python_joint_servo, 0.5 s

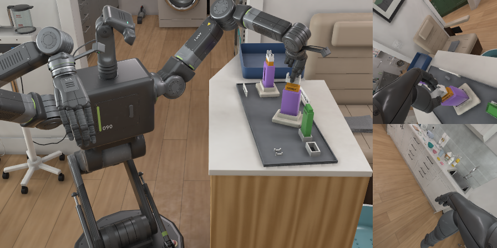R joints 148 45 -89 103 -79 98 -121, 430 -175 307, 0 0 -100, 100 0 0, 96, tips 15 -12 123, 21 106 124, 4 106 125, -13 107 122, -28 104 102. L joints 15 134 -19 87 101 -105 104, 262 634 191, -15 -9 -98, 57 -82 -1, 17, tips 15 -30 124, 24 -62 125, 6 -62 126, -10 -42 56, -22 -42 51. Torso joints 187. Base. Camera 1357 -330 862, -77 37 -52, 44 90 -3
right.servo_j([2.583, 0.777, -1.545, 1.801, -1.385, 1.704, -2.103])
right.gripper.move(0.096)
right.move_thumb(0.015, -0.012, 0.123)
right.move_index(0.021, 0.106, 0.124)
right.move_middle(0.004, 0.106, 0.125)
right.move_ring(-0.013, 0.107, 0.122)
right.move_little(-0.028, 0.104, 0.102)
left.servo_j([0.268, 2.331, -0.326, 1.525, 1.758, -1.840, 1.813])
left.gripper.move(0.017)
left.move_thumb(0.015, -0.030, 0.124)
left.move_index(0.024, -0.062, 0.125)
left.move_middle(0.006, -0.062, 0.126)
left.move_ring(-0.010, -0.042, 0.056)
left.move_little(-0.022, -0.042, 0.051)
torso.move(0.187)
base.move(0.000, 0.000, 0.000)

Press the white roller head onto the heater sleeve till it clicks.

right.servo_j([2.584, 0.776, -1.545, 1.799, -1.384, 1.705, -2.103])
left.servo_j([0.265, 2.333, -0.345, 1.539, 1.766, -1.815, 1.826])
left.gripper.move(0.002)
left.move_thumb(0.017, -0.052, 0.116)
left.move_index(0.022, -0.051, 0.122)
left.move_middle(0.006, -0.051, 0.121)
left.move_ring(-0.010, -0.043, 0.056)
left.move_little(-0.021, -0.042, 0.051)
